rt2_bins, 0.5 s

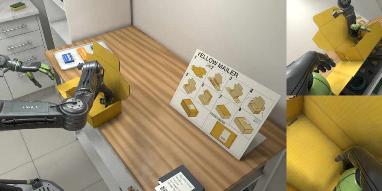R 512 -80 900, -43 -13 -89, 88 15 -45, 68, tips 15 -12 123, 15 97 126, 6 44 75, -10 40 66, -22 39 60. L 363 210 932, 41 -35 -84, -73 42 -53, 73, tips 15 -3 125, 21 -91 125, 4 -91 125, -12 -92 121, -27 -91 108. Base. Camera 171 -977 1761, 42 64 -65, 83 -55 0

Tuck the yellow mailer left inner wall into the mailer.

0 128 128 128 128 128 128 82 128 128 128 129 128 128 128 128 128 128 128 128 128 128 128 109 154 64 115 118 163 61 128 128 128 128 128 128 128 128 128 128 128 128 128 128 128 128 128 128
